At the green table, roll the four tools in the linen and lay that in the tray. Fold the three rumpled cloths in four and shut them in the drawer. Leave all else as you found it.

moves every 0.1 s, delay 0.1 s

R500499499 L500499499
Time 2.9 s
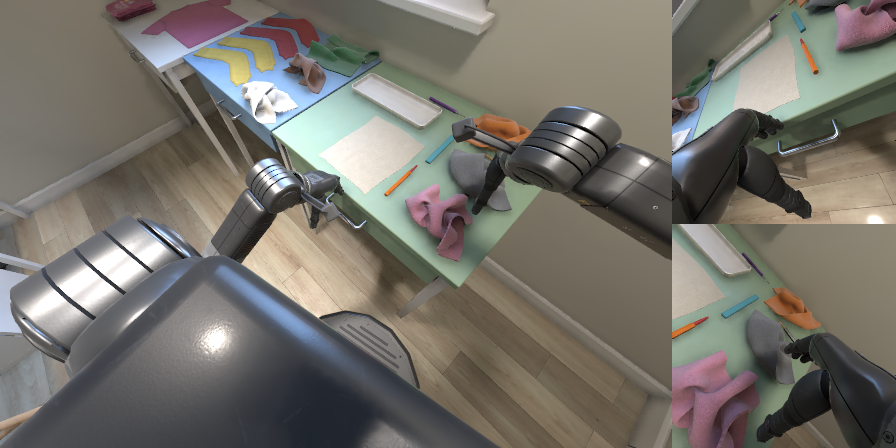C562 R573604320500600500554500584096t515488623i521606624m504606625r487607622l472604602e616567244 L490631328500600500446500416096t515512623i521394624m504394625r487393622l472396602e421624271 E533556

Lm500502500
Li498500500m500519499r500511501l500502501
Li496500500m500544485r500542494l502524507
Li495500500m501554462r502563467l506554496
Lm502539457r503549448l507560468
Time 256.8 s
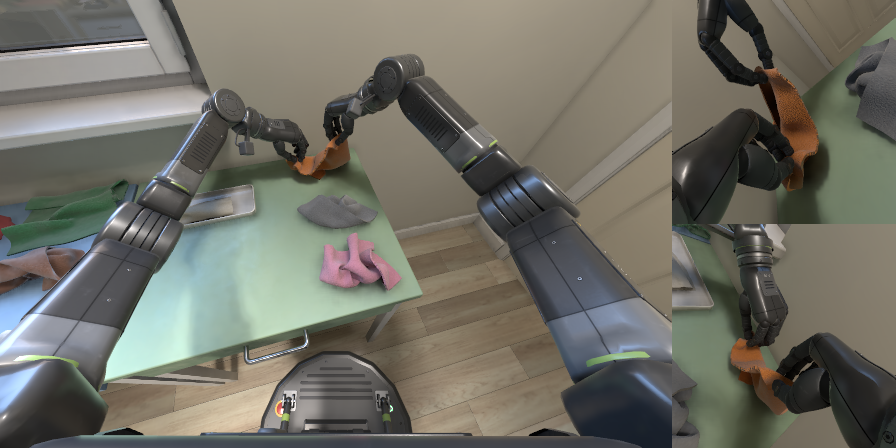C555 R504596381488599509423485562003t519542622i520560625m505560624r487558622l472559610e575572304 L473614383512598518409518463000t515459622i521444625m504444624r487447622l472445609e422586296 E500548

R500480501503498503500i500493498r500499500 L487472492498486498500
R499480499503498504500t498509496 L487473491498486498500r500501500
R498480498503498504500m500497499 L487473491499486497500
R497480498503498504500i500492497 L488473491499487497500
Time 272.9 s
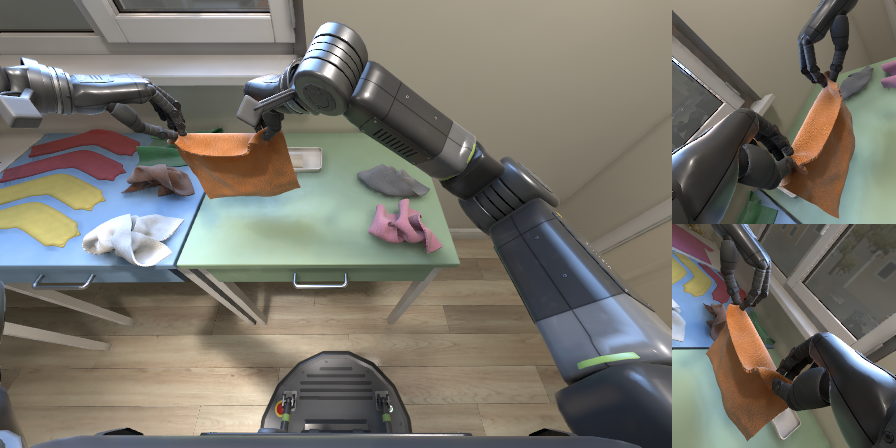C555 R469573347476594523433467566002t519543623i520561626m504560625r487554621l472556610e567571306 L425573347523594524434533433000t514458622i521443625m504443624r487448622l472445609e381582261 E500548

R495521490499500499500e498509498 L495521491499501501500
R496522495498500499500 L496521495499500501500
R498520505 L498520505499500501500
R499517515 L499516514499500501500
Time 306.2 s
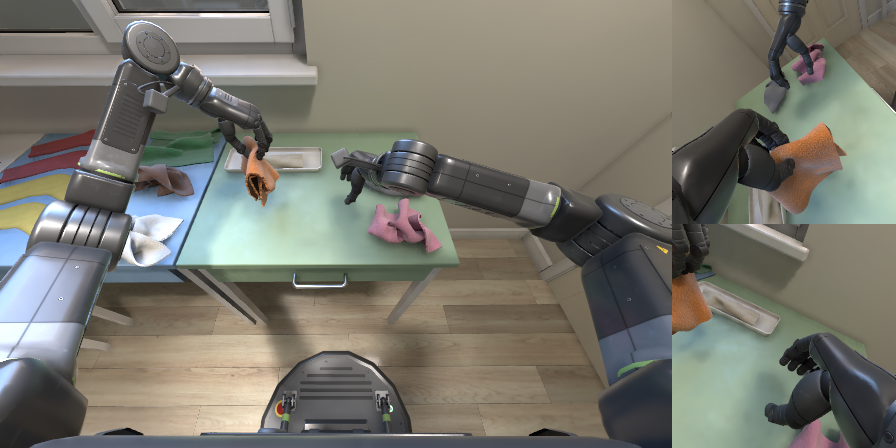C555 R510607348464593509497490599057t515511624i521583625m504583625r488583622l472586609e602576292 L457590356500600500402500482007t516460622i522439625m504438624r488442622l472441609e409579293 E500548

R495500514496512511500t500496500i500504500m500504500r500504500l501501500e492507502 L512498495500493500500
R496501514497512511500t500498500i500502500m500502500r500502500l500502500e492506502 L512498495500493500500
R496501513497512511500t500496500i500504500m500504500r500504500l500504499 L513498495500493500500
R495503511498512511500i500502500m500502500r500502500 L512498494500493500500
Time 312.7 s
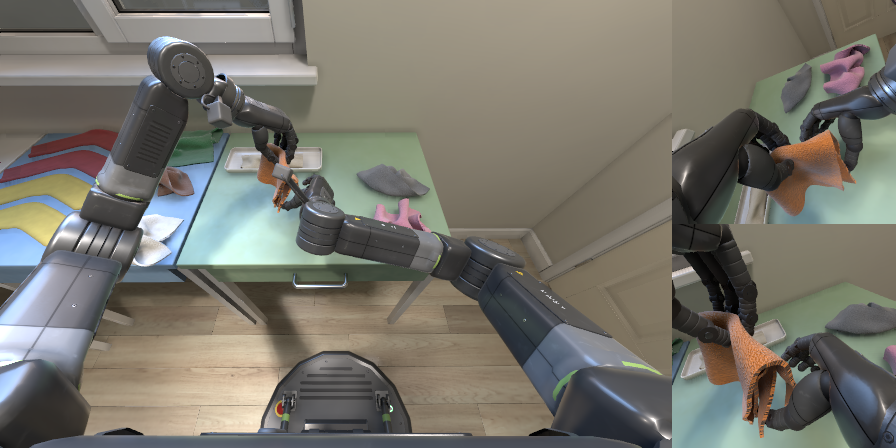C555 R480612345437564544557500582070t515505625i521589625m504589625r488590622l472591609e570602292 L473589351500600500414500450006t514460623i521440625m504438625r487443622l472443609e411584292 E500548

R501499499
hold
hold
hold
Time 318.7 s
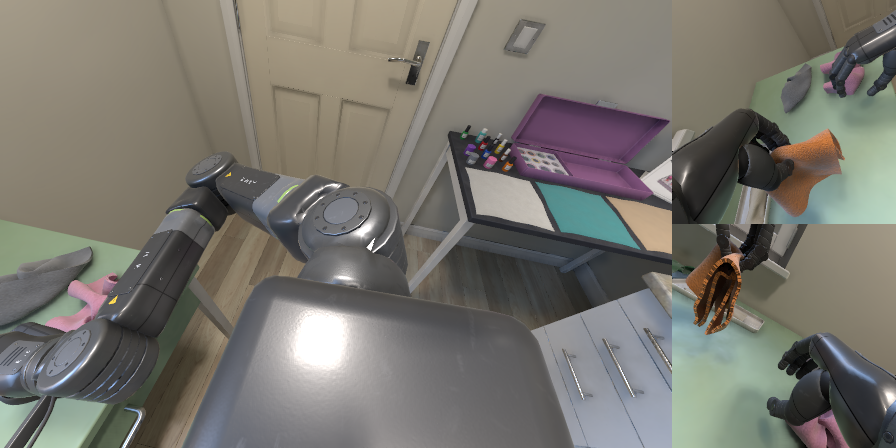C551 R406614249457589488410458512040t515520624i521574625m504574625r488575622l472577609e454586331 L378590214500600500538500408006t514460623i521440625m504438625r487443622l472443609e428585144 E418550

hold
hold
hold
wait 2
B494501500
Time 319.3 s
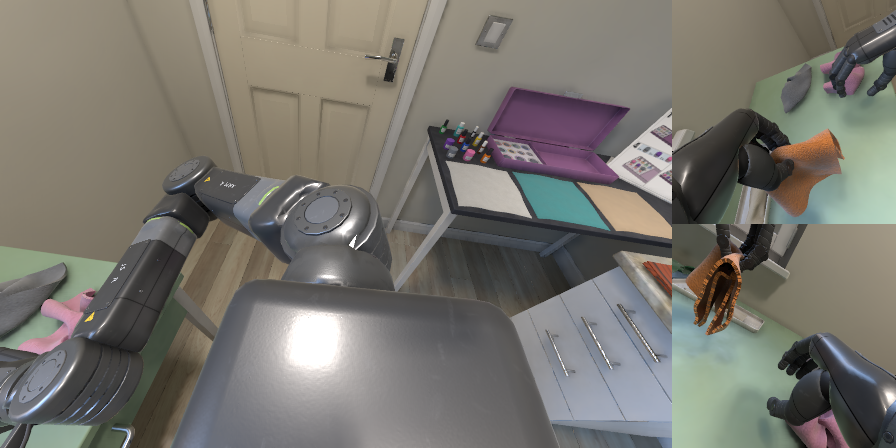C551 R405614247457589487410458509040t515520624i521574625m504574625r488575622l472577609e452586330 L379591210500600500541500409006t514460623i521440625m504438625r487443622l472443609e431585142 E416550

B481503500
B465505499
B452507499
B444508499
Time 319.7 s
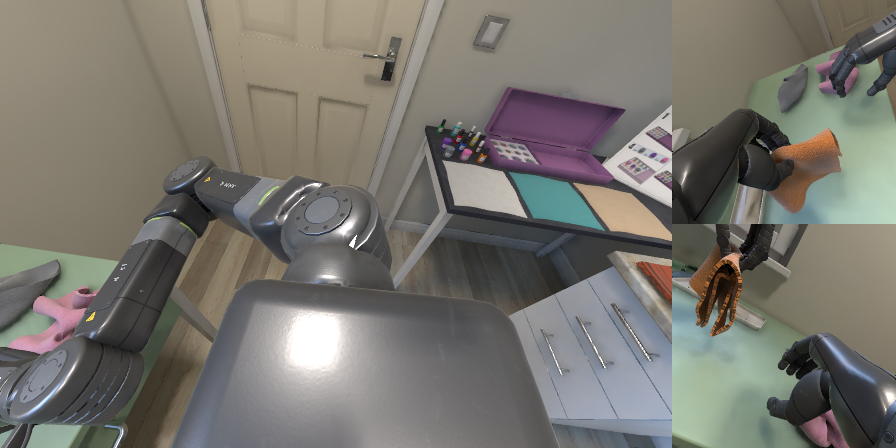C551 R406615246457590487410458510040t515520624i521574625m504574625r488575622l472577609e456585329 L380591210501600500541500409006t514460623i521440625m504438625r487443622l472443609e436585141 E416550

B444508499
B453507499
B467505500
B484503500
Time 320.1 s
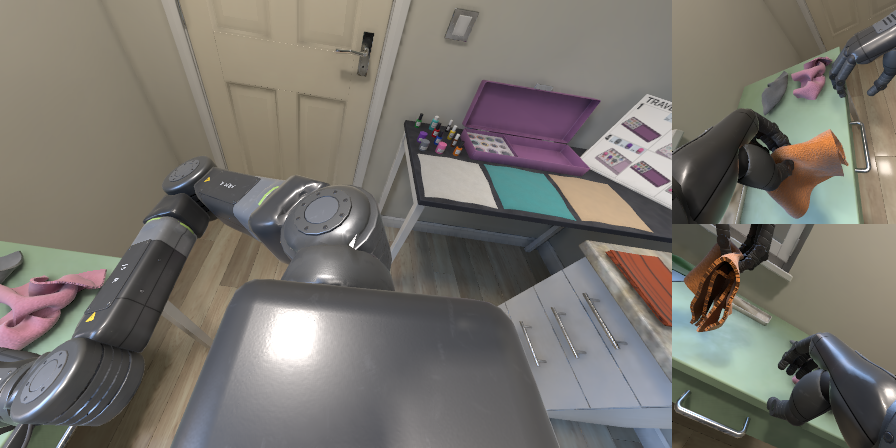C551 R404614247457589487410457509040t515520624i521574625m504574625r488575622l472577609e450586330 L378590210500600500541500409006t514460623i521440625m504438625r487443622l472443609e430586142 E416550

hold
hold
hold
hold
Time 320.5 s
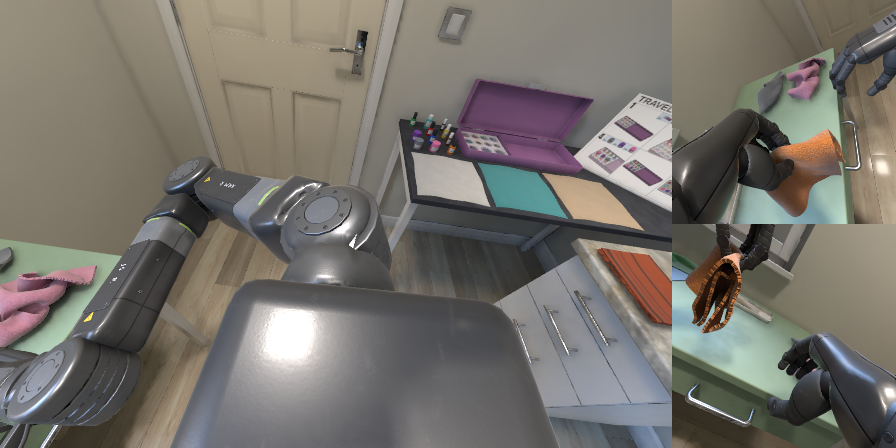C551 R405615247457589487410458509040t515520624i521574625m504574625r488575622l472577609e452586330 L378591210500600500541500409006t514460623i521440625m504438625r487443622l472443609e431585142 E416550

hold
hold
hold
hold
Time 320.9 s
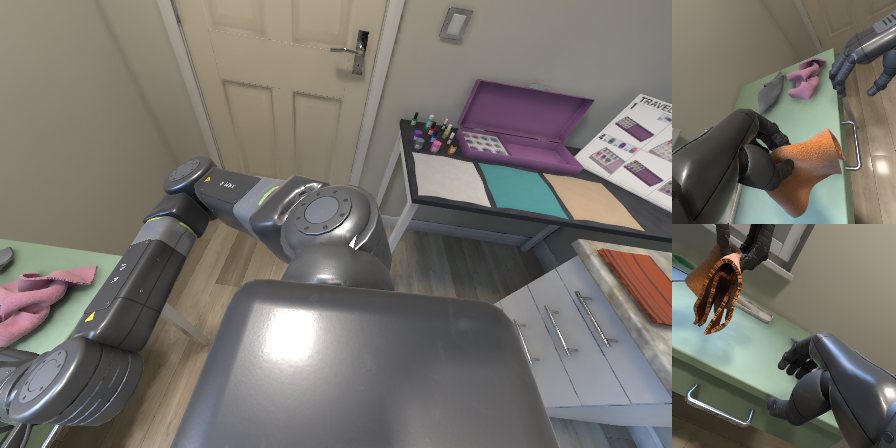C551 R405614247457589487410458509040t515520624i521574625m504574625r488575622l472577609e451586330 L379590210500600500541500409006t514460623i521440625m504438625r487443622l472443609e431585142 E416550

hold
hold
hold
hold
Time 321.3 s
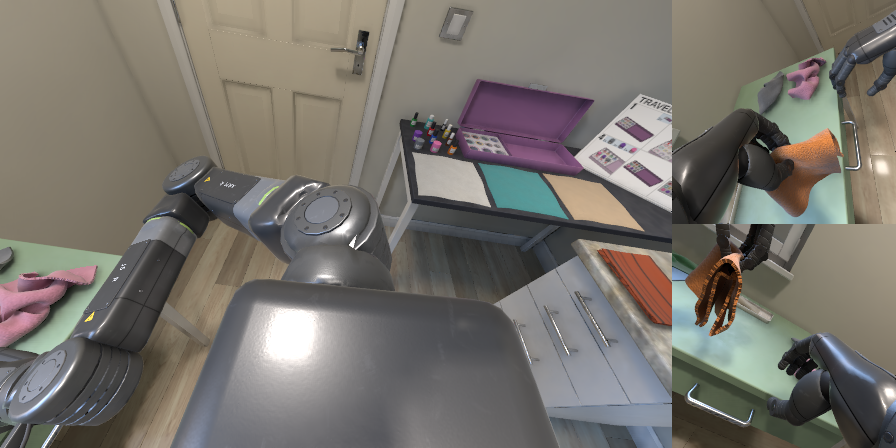C551 R405614247457589487410458509040t515520624i521574625m504574625r488575622l472577609e452586330 L379591210500600500541500409006t514460623i521440625m504438625r487443622l472443609e431585142 E416550

hold
hold
hold
hold
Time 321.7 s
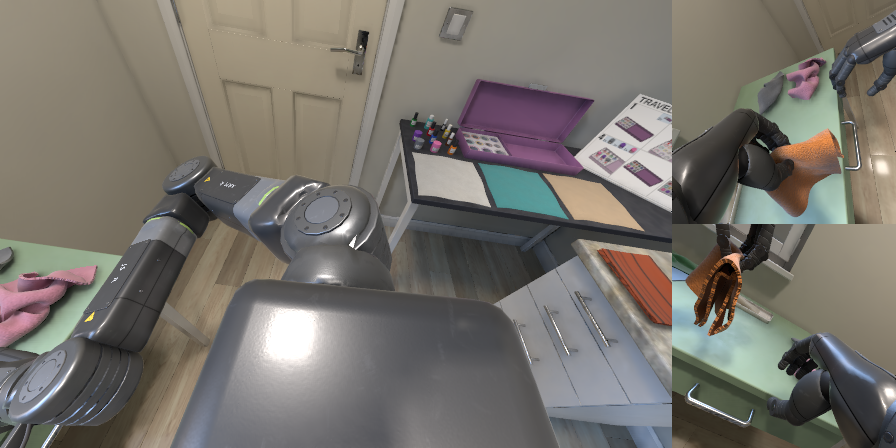C551 R405614247457589487410458509040t515520624i521574625m504574625r488575622l472577609e452586330 L379591210500600500541500409006t514460623i521440625m504438625r487443622l472443609e431585142 E416550

E505500
E522499
E550498
E583498
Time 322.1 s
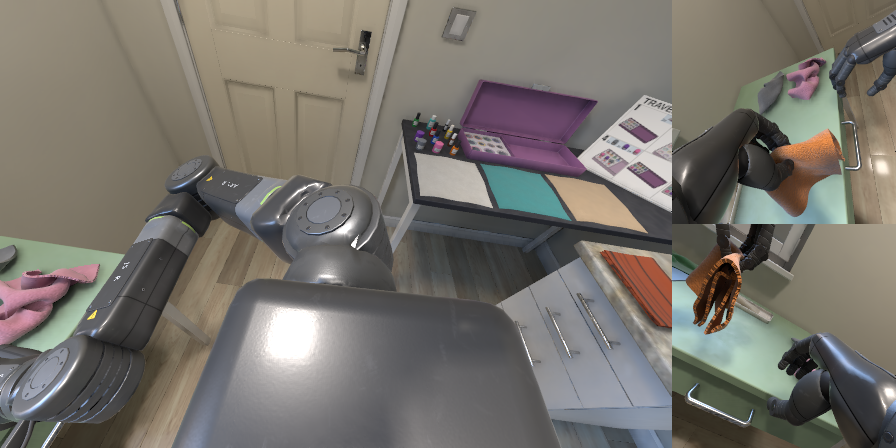C551 R406614251457589489410458513040t515520624i521574625m504574625r488575622l472577609e456586332 L378590215500600500537500407006t514460623i521440625m504438625r487443622l472443609e427585145 E418550

E614497
E639497
E657496
E665496
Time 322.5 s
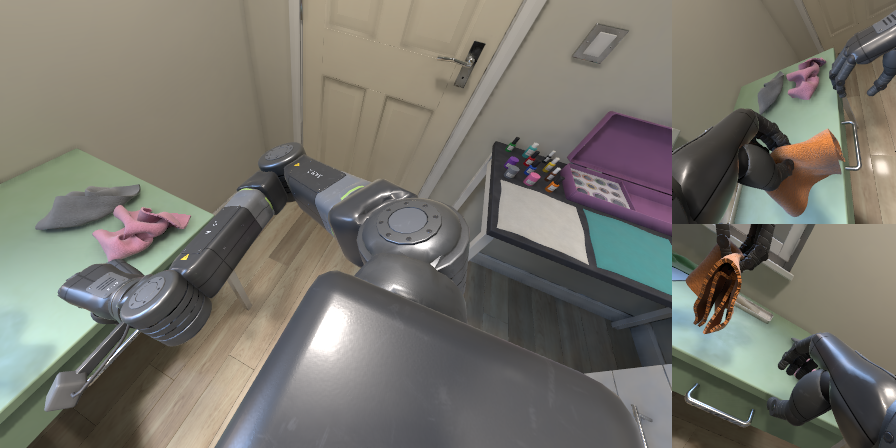C553 R426613292456589509425458552040t515520624i521574625m504574625r488575622l472577609e507585342 L385590273500600500492500400006t514460623i521440625m504438625r487443622l472443609e398585188 E445549

E663496
E652497
E630497
E602498
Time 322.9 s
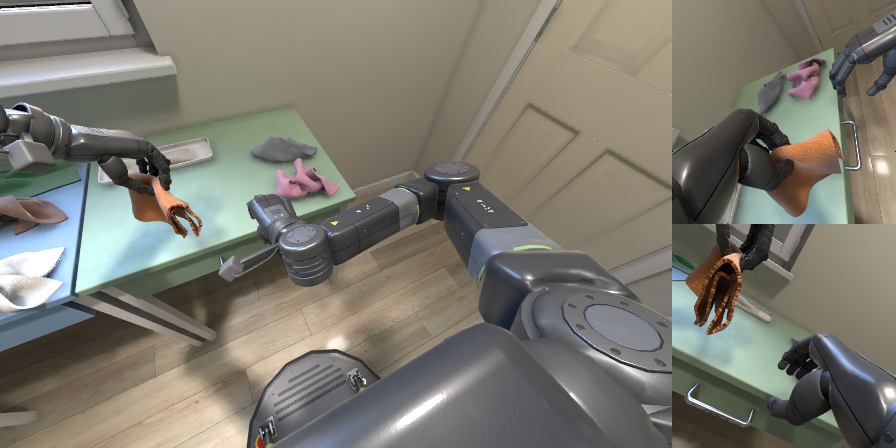C555 R482613326471589534473458587040t515520624i521574625m504574625r488575622l472577609e577584316 L438589336500600500432500426006t514460623i521440625m504438625r487443622l472443609e396584261 E483548

E567498
hold
hold
hold
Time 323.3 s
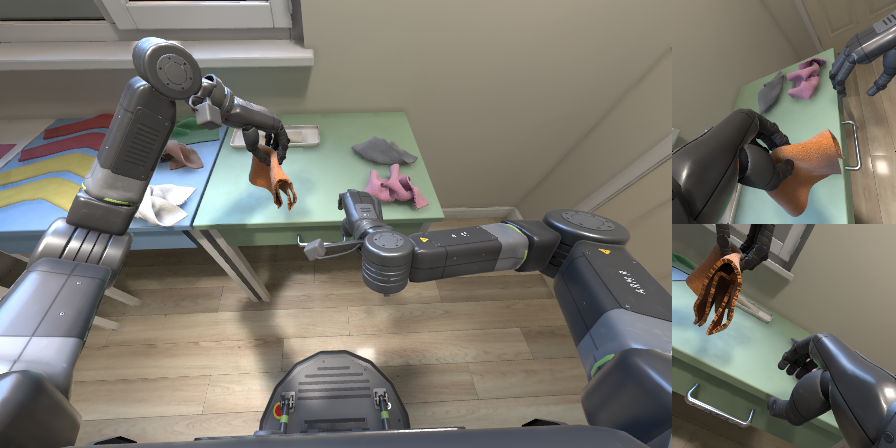C555 R511613328482589541499458591040t515520624i521574625m504574625r488575622l472577609e599584292 L472589350500600500414500449006t514460623i521440625m504438625r487443622l472443609e410584291 E499548

hold
hold
hold
hold
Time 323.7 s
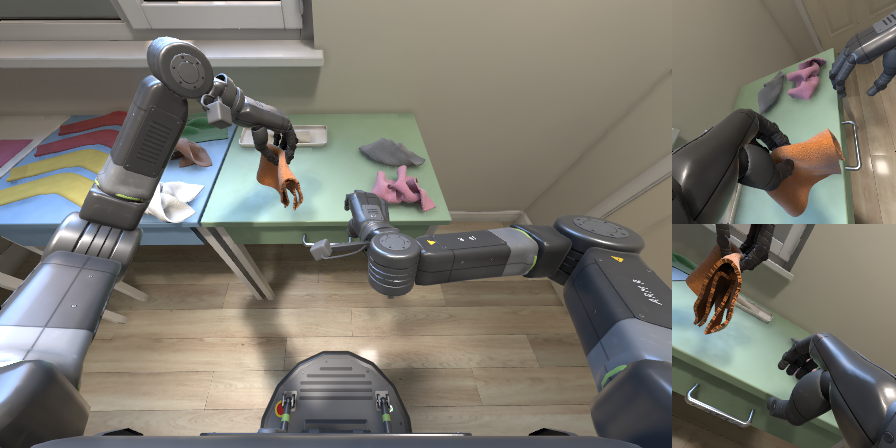C555 R512613328483589541500458591040t515520624i521574625m504574625r488575622l472577609e600584291 L473589351500600500414500450006t514460623i521440625m504438625r487443622l472443609e411584292 E500548

B495501500
B483502500
B466504500
B452505500
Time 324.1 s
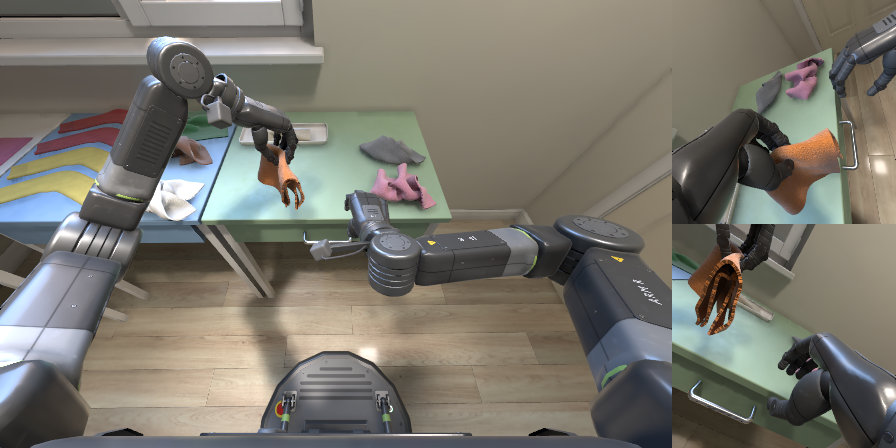C556 R512614327483590541500459591040t515520624i521574625m504574625r488575622l472577609e599584288 L473590349500600499414500450006t514460623i521440625m504438625r487443622l472443609e410584289 E500548

B444506501
B444506501
B450506501
B464505500
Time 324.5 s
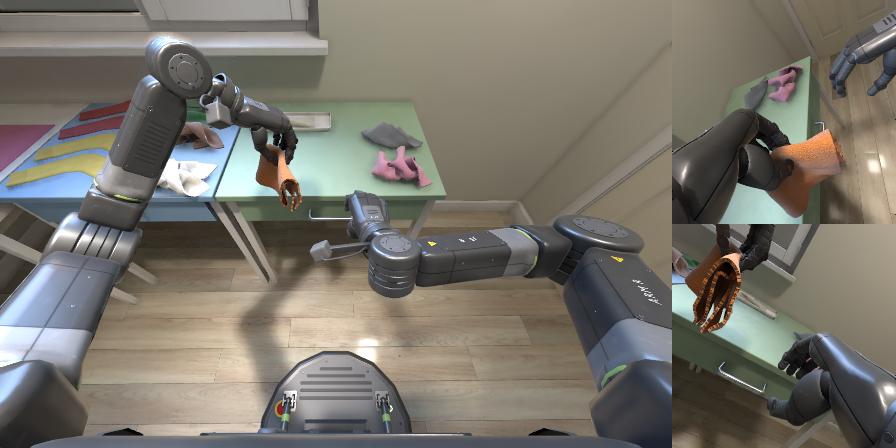C555 R512613329482589542500457590040t515520624i521574625m504574625r488575622l472577609e600585293 L473589351500600500414500450006t514460623i521440625m504438625r487443622l472443609e411585293 E500548

B480503500
hold
hold
hold
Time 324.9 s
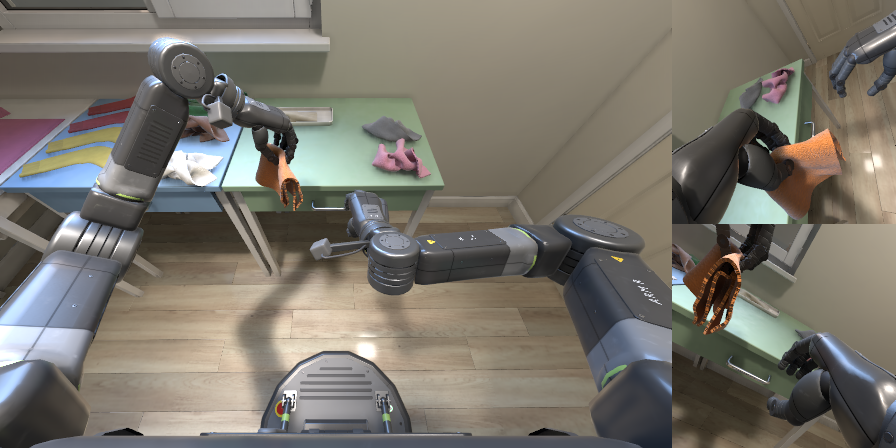C555 R512613329483589541500458591040t515520624i521574625m504574625r488575622l472577609e600585291 L473590351500600500414500450006t514460623i521440625m504438625r487443622l472443609e411584292 E500548

hold
hold
hold
hold
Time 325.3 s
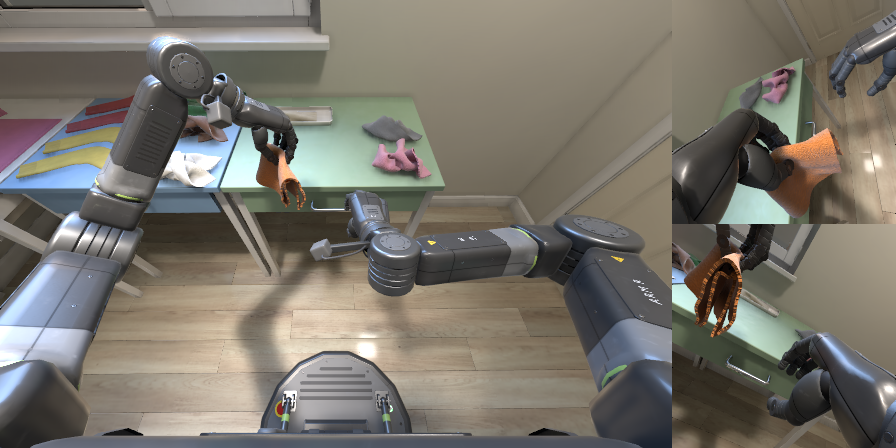C555 R512613328483589541500458591040t515520624i521574625m504574625r488575622l472577609e600584291 L473589351500600500414500450006t514460623i521440625m504438625r487443622l472443609e411584292 E500548

hold
hold
hold
hold
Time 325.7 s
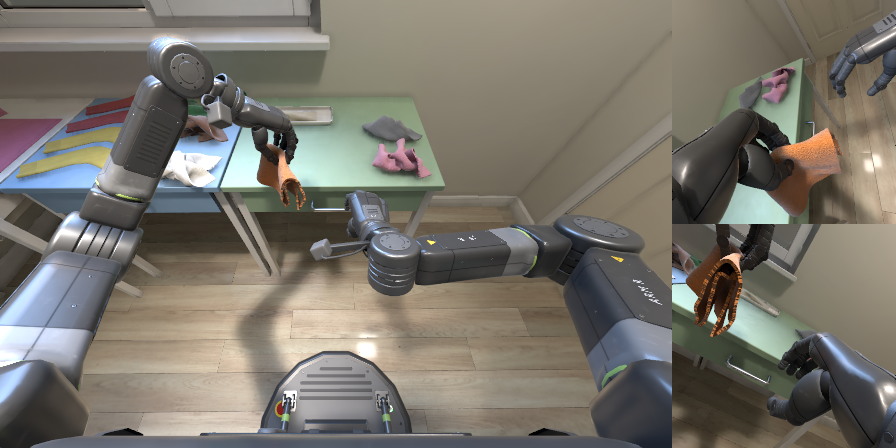C555 R512613328483589541500458591040t515520624i521574625m504574625r488575622l472577609e600584291 L473589351500600500414500450006t514460623i521440625m504438625r487443622l472443609e411584291 E500548

hold
hold
hold
hold
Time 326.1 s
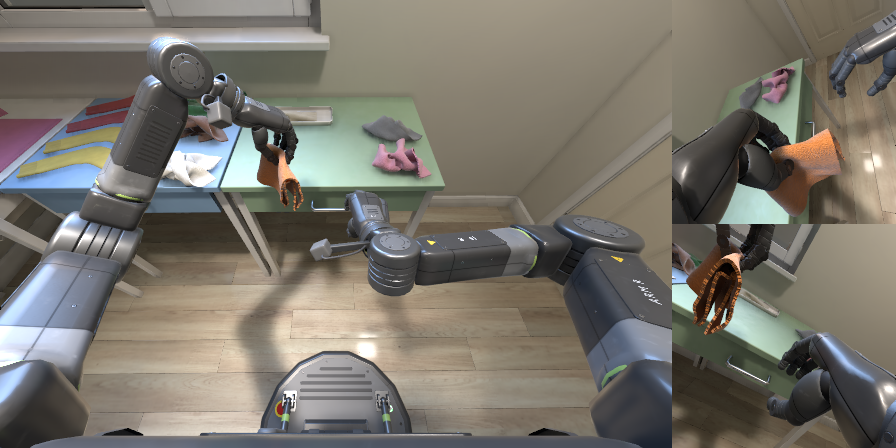C555 R512613328483589541500458591040t515520624i521574625m504574625r488575622l472577609e600584291 L473589351500600500414500450006t514460623i521440625m504438625r487443622l472443609e411584292 E500548

hold
hold
hold
hold
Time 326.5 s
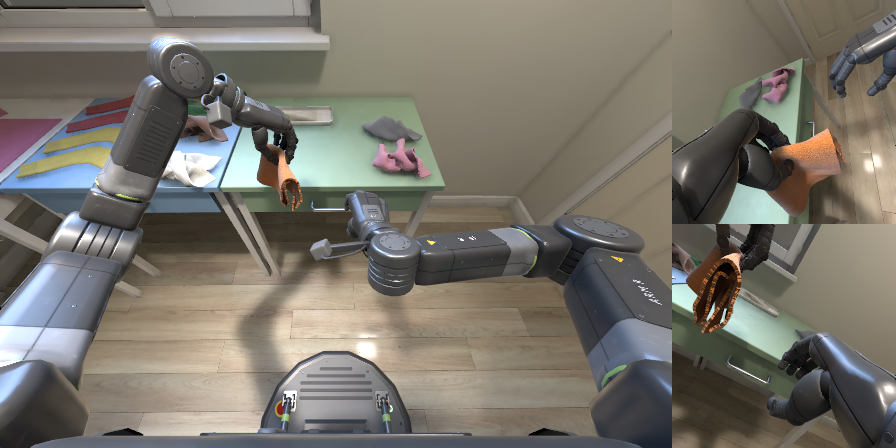C555 R512613328483589541500458591040t515520624i521574625m504574625r488575622l472577609e600584291 L473589351500600500414500450006t514460623i521440625m504438625r487443622l472443609e411584292 E500548

hold
hold
hold
hold
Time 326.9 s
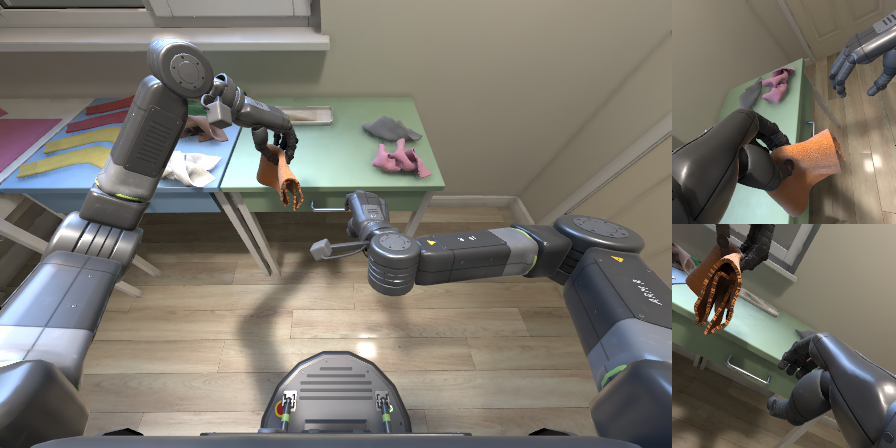C555 R512613328483589541500458591040t515520624i521574625m504574625r488575622l472577609e600584291 L473589351500600500414500450006t514460623i521440625m504438625r487443622l472443609e411584292 E500548

hold
hold
hold
R499504503502500499500
